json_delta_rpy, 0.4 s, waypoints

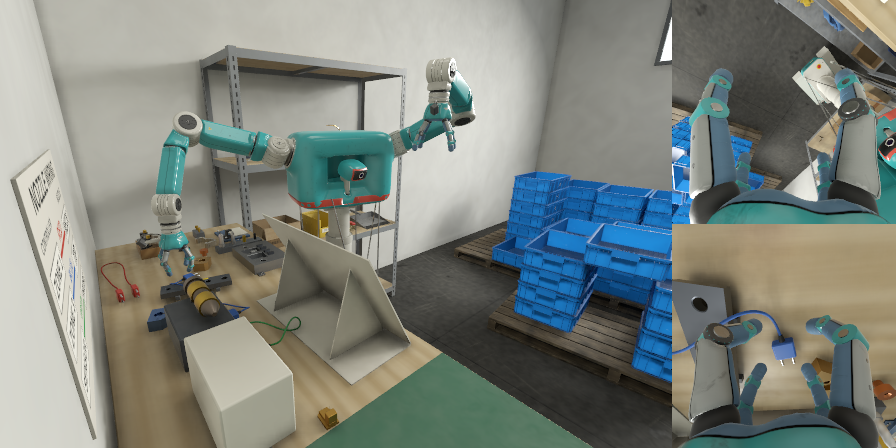R 200 -663 53, 0 0 -100, -83 56 0, 65, tips 0 -39 123, 40 0 123, 0 39 123, -39 0 123. L 466 130 433, 0 0 -100, 0 -100 0, 126, tips 0 73 123, 73 0 123, 0 -73 123, -73 0 123. Base. Camera 1299 -544 510, -88 36 -30, 38 92 -1

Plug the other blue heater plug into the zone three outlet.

{"right": {"position": {"x": 3.2, "y": -1.5, "z": -8.4}, "rotation": {"roll": -1.7, "pitch": -0.5, "yaw": 4.0}, "grip": 0.51, "thumb": {"thumb_x": 0.0, "thumb_y": 1.0, "thumb_z": 0.0}, "index": {"index_x": -1.0, "index_y": 0.0, "index_z": 0.0}, "middle": {"middle_x": 0.0, "middle_y": -1.0, "middle_z": 0.0}, "ring": {"ring_x": 1.0, "ring_y": 0.0, "ring_z": 0.0}}, "base": {"forward": -0.1, "left": 0.0, "turn_left": 0.0}}
